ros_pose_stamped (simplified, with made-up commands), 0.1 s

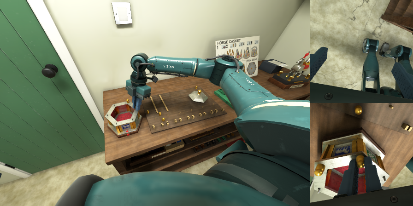R 475 -150 100, -8 23 -97, -94 -34 0, 12. L 303 263 233, 1 0 -100, 0 -100 0, 110. Base. Head -29 43. Camera 100 -40 484, 63 -36 -69, -49 -87 0
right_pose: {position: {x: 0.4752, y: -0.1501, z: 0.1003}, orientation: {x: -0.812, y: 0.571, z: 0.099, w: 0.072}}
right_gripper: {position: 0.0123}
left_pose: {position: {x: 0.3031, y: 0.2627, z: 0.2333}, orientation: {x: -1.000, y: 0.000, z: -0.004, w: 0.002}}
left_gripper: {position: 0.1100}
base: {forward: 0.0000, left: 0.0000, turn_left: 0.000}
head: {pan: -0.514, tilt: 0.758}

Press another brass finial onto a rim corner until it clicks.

right_pose: {position: {x: 0.4753, y: -0.1501, z: 0.0893}, orientation: {x: -0.812, y: 0.571, z: 0.100, w: 0.070}}
right_gripper: {position: 0.0003}
left_pose: {position: {x: 0.3039, y: 0.2626, z: 0.2330}, orientation: {x: -1.000, y: 0.000, z: -0.003, w: 0.002}}
base: {forward: -0.0001, left: -0.0002, turn_left: 0.000}
